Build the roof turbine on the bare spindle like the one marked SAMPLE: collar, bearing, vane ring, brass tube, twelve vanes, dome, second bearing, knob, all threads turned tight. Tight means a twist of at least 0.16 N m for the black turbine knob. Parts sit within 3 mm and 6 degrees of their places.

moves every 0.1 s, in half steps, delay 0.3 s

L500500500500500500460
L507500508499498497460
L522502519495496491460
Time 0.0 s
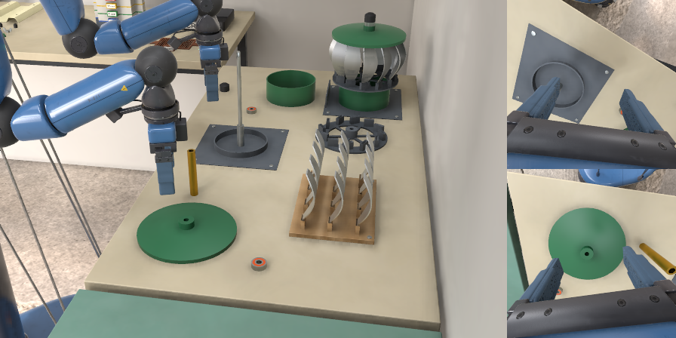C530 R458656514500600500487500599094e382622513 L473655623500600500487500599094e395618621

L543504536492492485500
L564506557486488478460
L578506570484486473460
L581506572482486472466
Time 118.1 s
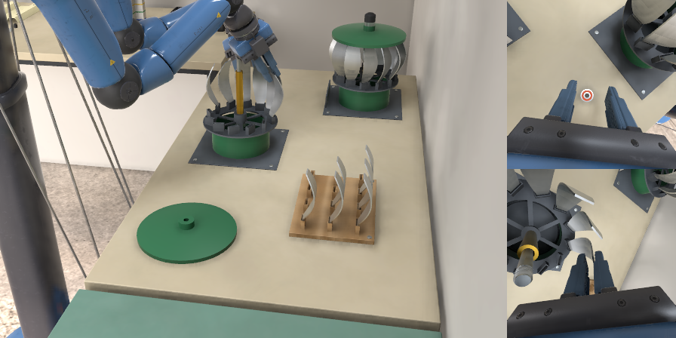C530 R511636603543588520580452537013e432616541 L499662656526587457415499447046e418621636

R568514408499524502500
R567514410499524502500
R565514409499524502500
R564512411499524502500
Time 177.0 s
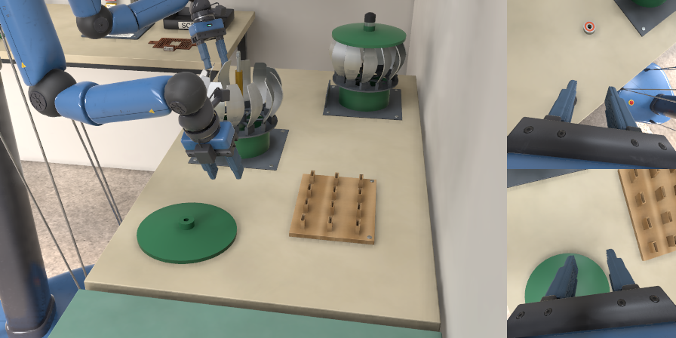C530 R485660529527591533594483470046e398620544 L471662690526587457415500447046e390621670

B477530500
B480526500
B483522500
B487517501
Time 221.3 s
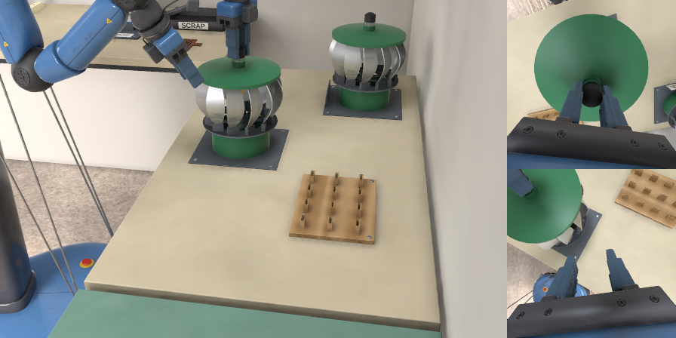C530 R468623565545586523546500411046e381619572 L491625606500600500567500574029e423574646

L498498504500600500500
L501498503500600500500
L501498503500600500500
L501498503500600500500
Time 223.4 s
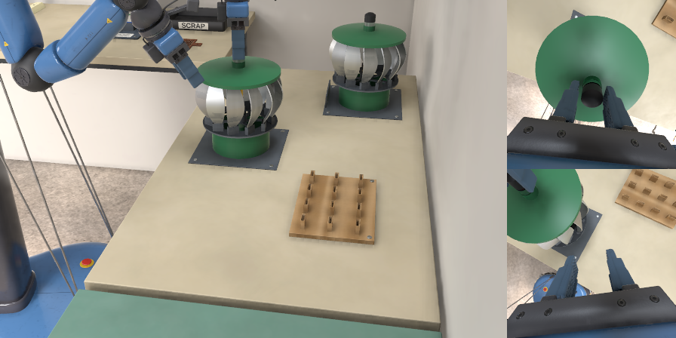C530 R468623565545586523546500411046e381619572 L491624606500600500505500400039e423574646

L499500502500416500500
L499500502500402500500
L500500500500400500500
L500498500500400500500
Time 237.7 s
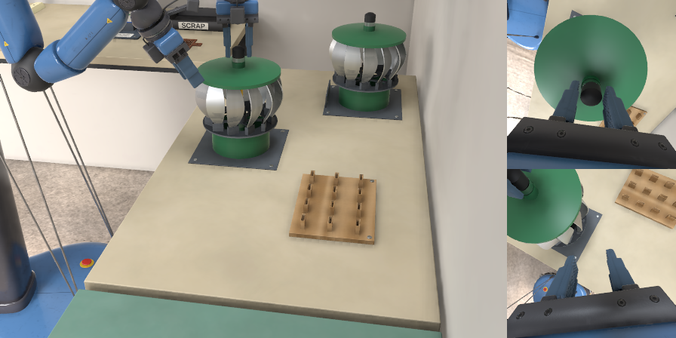C530 R468623565545586523546500411046e381619572 L491624606500600500599500513039e423574646

L500498500500400500500
L500498500500400500500
L500500500500400500500
L500500500500402500500
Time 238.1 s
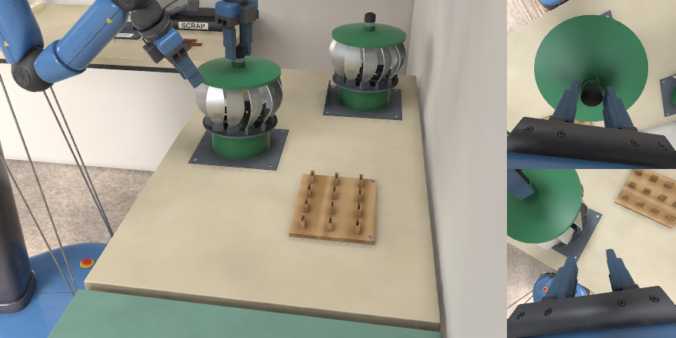C530 R468623565545586523546500411046e381619572 L491625606500600500562500578039e422574646

L500498500498400499500
L500498500498400499500
L499500502500400500500
L499500502500400500500
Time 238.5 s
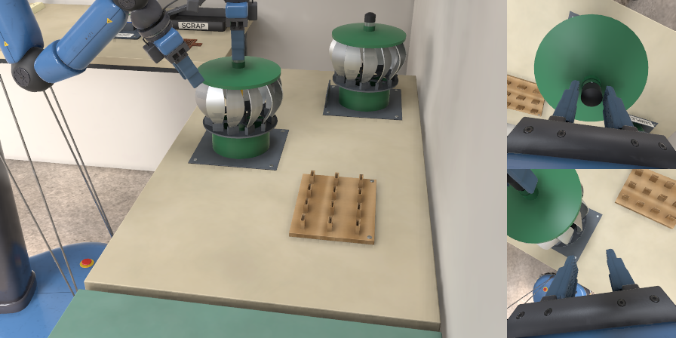C530 R468623565545586523546500411046e381619572 L491625606500600501491499600039e423573646

L498498499500408500500
L498498499500442500500
L500500500
hold
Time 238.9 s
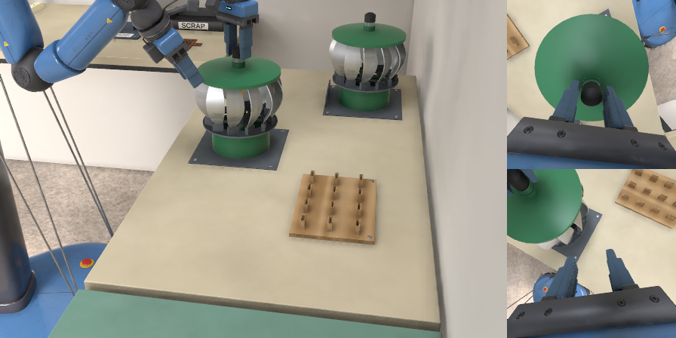C530 R468623565545586523546500411046e381619572 L491624606500600500431500573039e423574646

L500500500500500500461
hold
hold
hold
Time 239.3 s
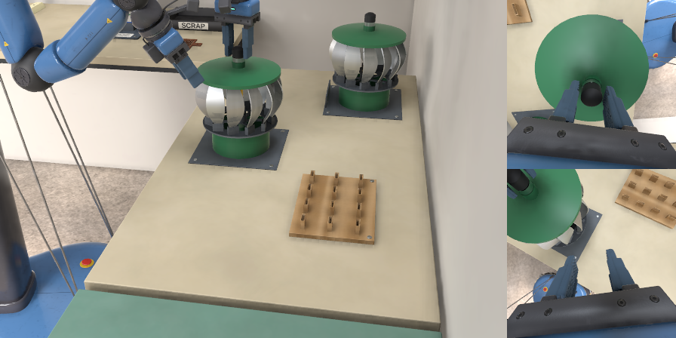C530 R468623565545586523546500411046e381619572 L491624606500600500410500544039e423574646

hold
L500498500
L500498500500508500500
L500498500500544500500
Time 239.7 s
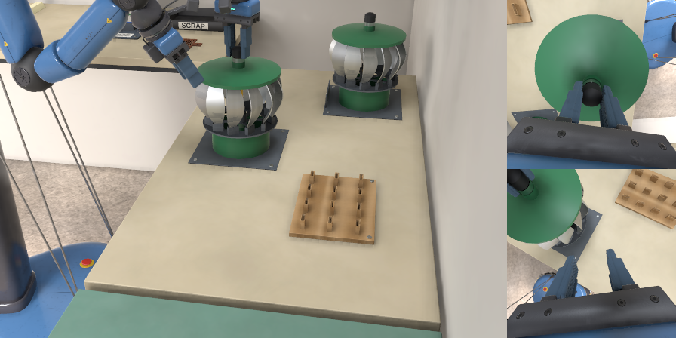C530 R468623565545586523546500411046e381619572 L491625606500600500410500544029e423574646

L500498500500580500500
L500498500500596500500
L500498500500598500500
L500498500500600500500
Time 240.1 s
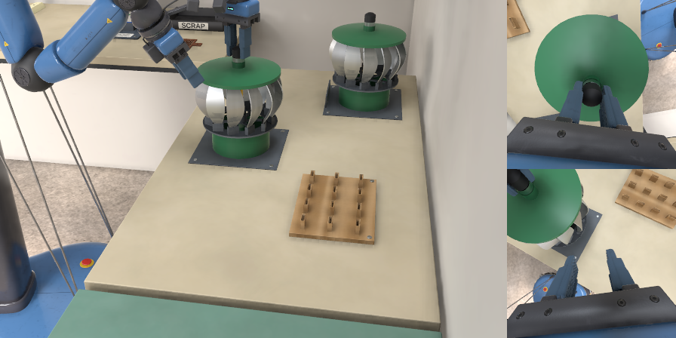C530 R468623565545587523546500411046e381619572 L491625606500600500423500564029e423574646

L500498500500600500500
L500498500500600500500
L500498500500600500500
L500498500500600500500
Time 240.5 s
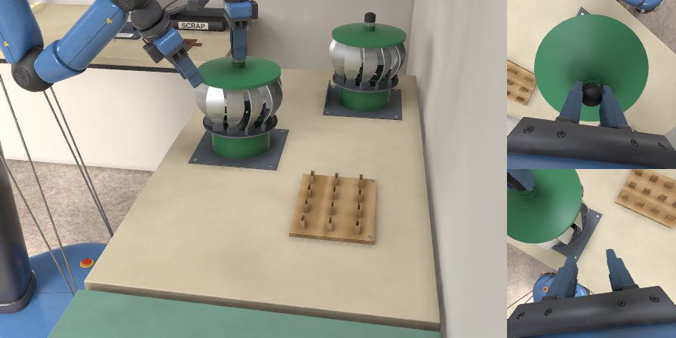C530 R468623565545586523546500411046e381619572 L491625606500600500488500599029e423574646

L500498500500600500500
L500498500500600500500
L500498500500600500500
L500498500500600500500
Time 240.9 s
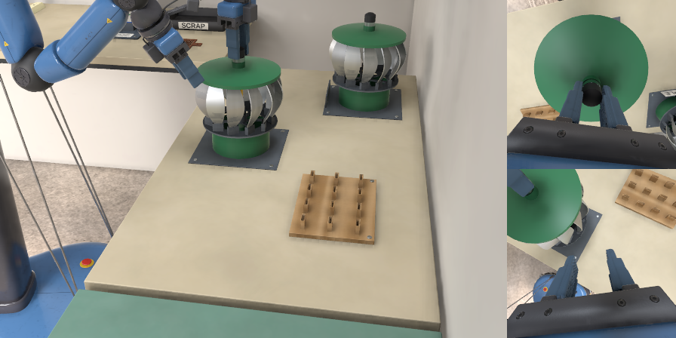C530 R468623565545586523546500411046e381619572 L491625606500600500551500586029e423574646

L500498500500600500500
L500498500500600500500
L500496500500600500500
L500496500500600500500
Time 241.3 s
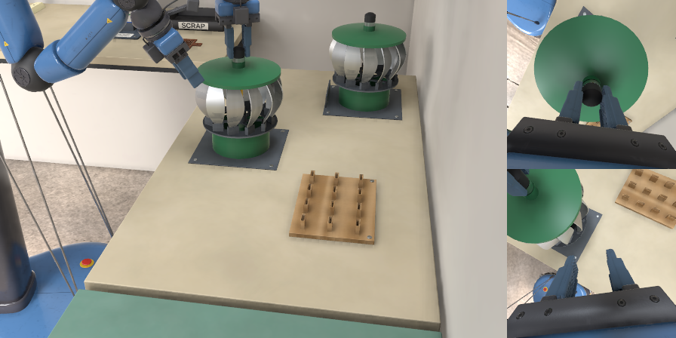C530 R468623565545586523546500411046e381619572 L491625606500600500599500517029e423574646

L500496500500600500500
L500496500500600500500
L500496500500600500500
L500496500500600500500
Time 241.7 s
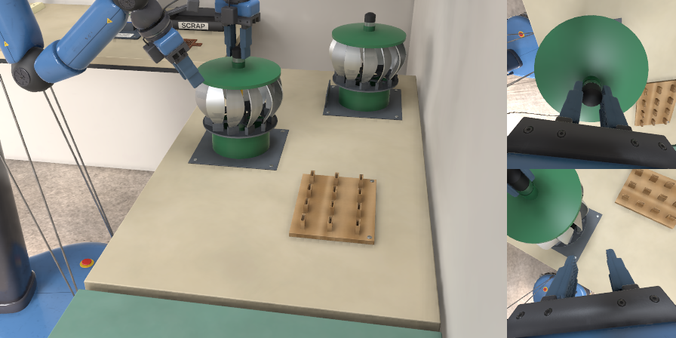C530 R468623565545587523546500411046e381619572 L491625606500600500583500444029e423574646

L500496500500594500500
L500496500500560500500
hold
hold
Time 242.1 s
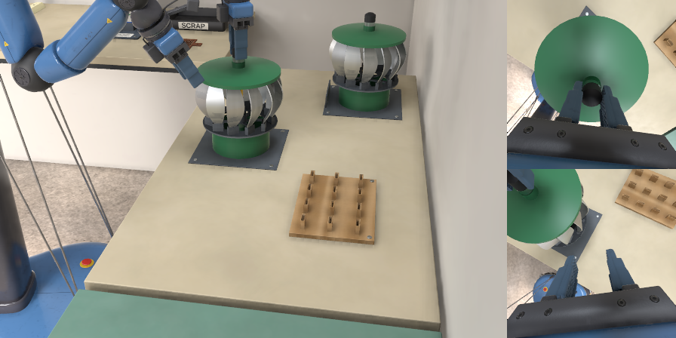C530 R468623565545587523546500411046e381619572 L491625606500600500523500403030e423574646

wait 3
L497496501
L497494501500502500500
hold
hold
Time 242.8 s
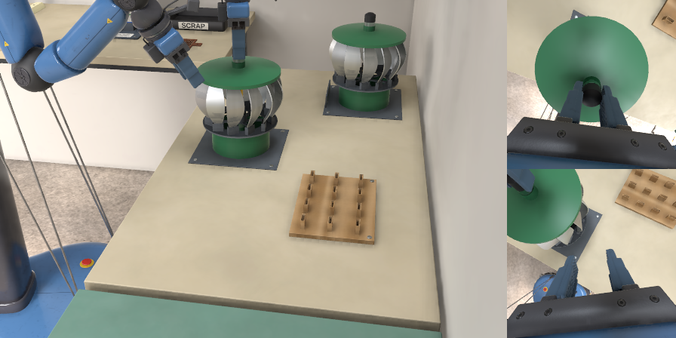C530 R468623565545587523546500411046e381619572 L491625606500600500506500400029e423573646

L497494501500524500500
L497494501500540500500
L497494501500532500500
hold
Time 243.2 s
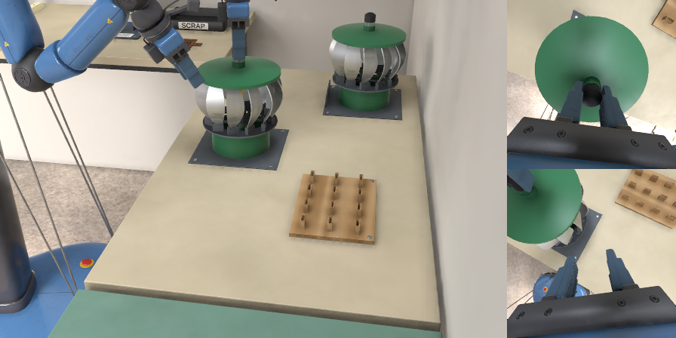C530 R468623565544587523546500411046e381619572 L491625606500600500504500400029e423574646

hold
L499496502500502500525
hold
hold
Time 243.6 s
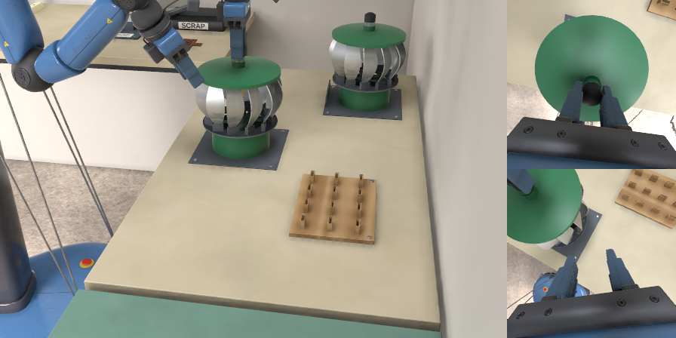C530 R468623565545587523546500411046e381619572 L491624606500600500487500401029e423574646

hold
hold
hold
L498500499
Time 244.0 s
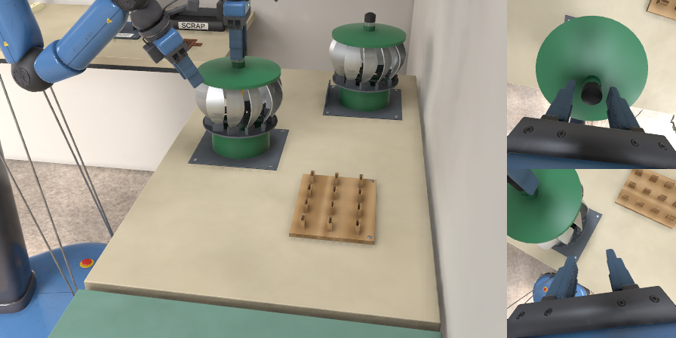C530 R468623565545586523546500411046e381619572 L491624606500600500487500401054e423573646

L498490499
L497480501499500497500
L493466506496500494500
L484458510494500490500
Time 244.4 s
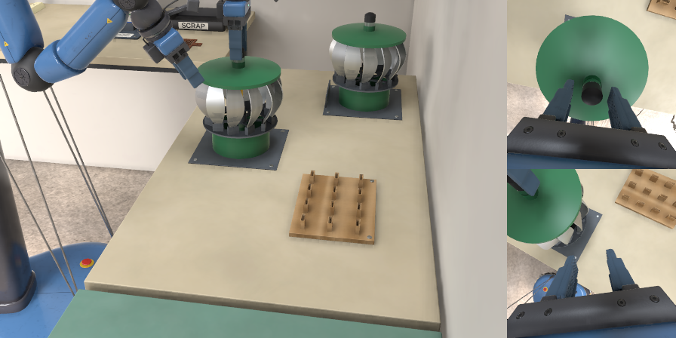C530 R468623565545587523546500411046e381619572 L491624606500600500486500401054e423574646

L474462517490500484500
L465472523488500479500
L457474526485500475500
L451470528482500472500
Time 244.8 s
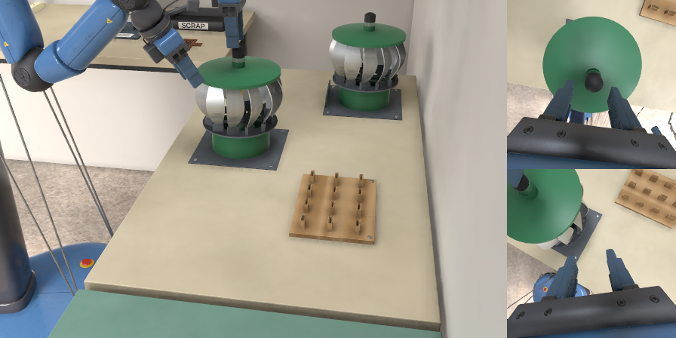C530 R468623565545587523546500411046e381619572 L489616607506600496486497401054e420579648

L450468532481500471500
L450468532481500471500
L458472529483500474500
L471480519489500481500
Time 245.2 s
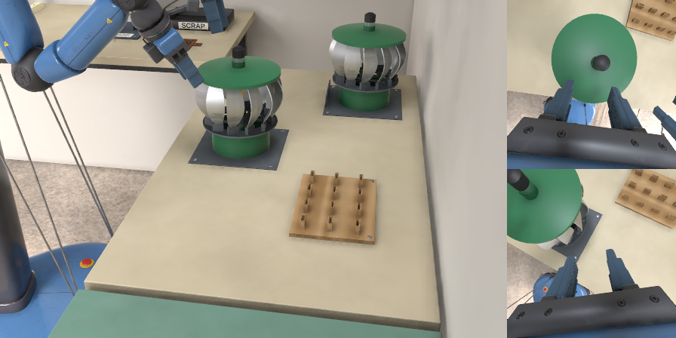C530 R468623565545586523546500411046e381619572 L479610613526595484485488402054e408596655

L484488510494500490500
hold
hold
hold
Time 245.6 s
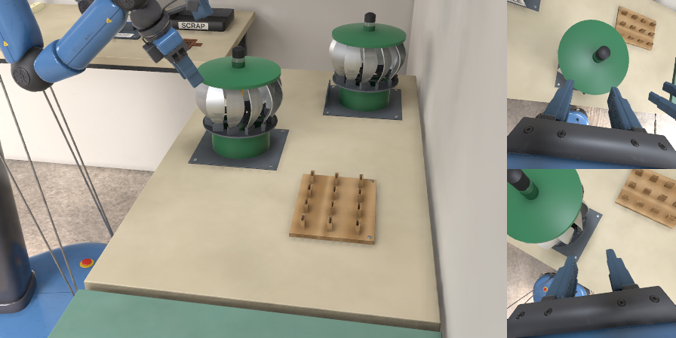C530 R468623565545586523546500411046e381619572 L471604618542587475482481404054e396607662

hold
hold
hold
L500502500
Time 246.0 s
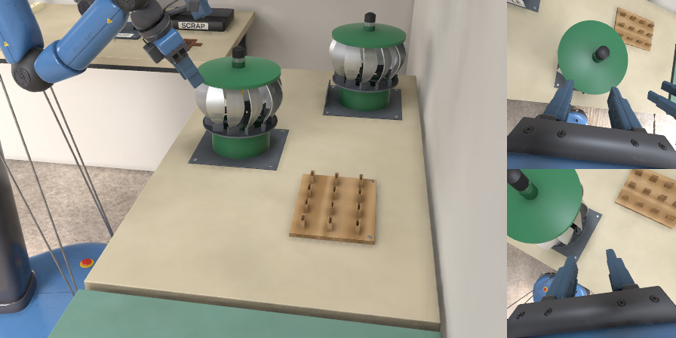C530 R468623565545587523546500411046e381619572 L471604618543587474482480404054e395608663

hold
L500502500
hold
hold
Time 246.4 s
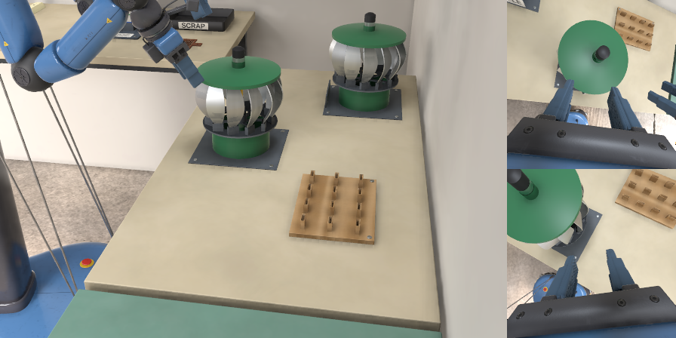C530 R468623565545586523546500411046e381619572 L471604618543587474482480404054e395608663

hold
hold
hold
hold
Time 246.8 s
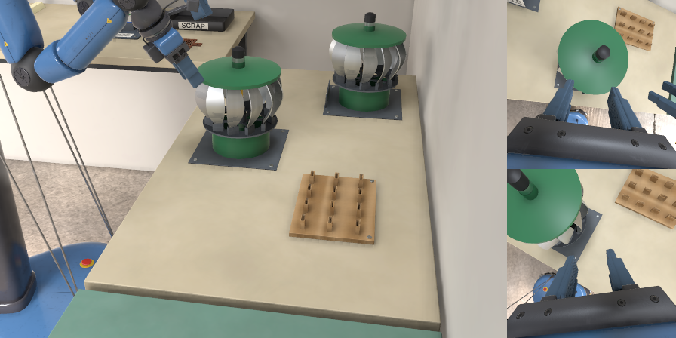C530 R468623565545586523546500411046e381619572 L471604618543587474482480404054e395608663

hold
hold
hold
hold
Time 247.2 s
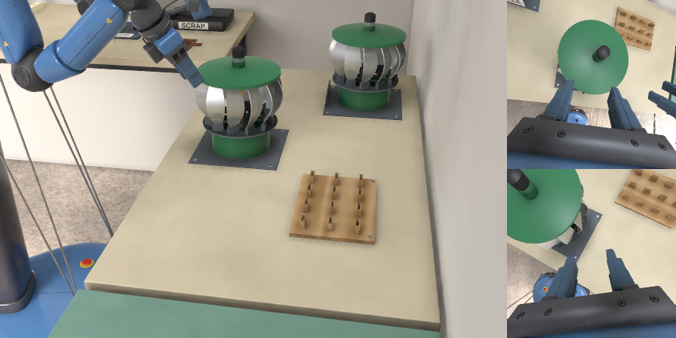C530 R468623565545586523546500411046e381619572 L471604618543587474482480404054e395608663

done
